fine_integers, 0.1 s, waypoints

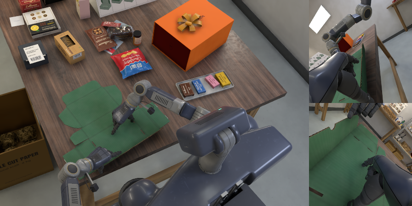R 530 -44 12, 1 2 -100, -6 100 2, 70, tips 15 -12 122, 15 103 124, 6 43 75, -10 40 66, -21 39 60. L 389 115 59, 5 -42 -91, -11 90 -42, 71, tips 15 12 123, 15 -105 124, 6 -43 75, -10 -40 66, -21 -39 59. Base. Camera -179 476 1496, 41 -41 -82, -60 -80 10
52963,-4417,1245,-951,31313,260,7008,1493,-1169,12184,1513,10329,12415,624,4348,7452,-1010,4009,6627,-2101,3891,6026,38902,11451,5921,-1860,30382,-6691,7112,1533,1186,12313,1537,-10504,12395,610,-4348,7458,-1000,-3999,6578,-2126,-3922,5913,0,0,0

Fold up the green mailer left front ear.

52720,-4545,-477,-685,31427,-420,5497,1393,-777,12249,1569,9137,12742,626,4350,7445,-1055,4025,6606,-2134,3878,6044,40807,11656,6475,-2091,30412,-6612,7141,1496,1273,12318,1542,-10553,12393,608,-4349,7445,-1010,-4023,6630,-2104,-3918,5907,2,-28,-8
